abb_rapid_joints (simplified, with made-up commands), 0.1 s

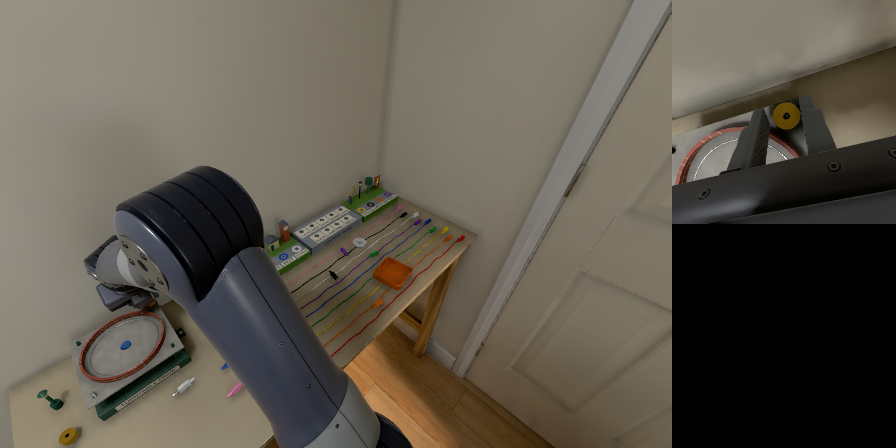R joints -17 36 82 -13 35 25, 618 137 873, 47 1 -88, 1 -100 0, 31. Torso joints 390. Base. Camera 6 97 1428, 59 -52 -62, -66 -75 0
MoveAbsJ [-16.6,36.1,82.5,-13.0,34.6,25.2], v10, fine, tool0;
g_MoveTo 31.3;
Set_torso [390.0];
Set_base [0.0,0.0,0.0];

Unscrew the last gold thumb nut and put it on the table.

MoveAbsJ [-20.2,38.5,78.6,-25.1,43.1,54.9], v500, fine, tool0;
Set_base [0.0,0.2,0.0];
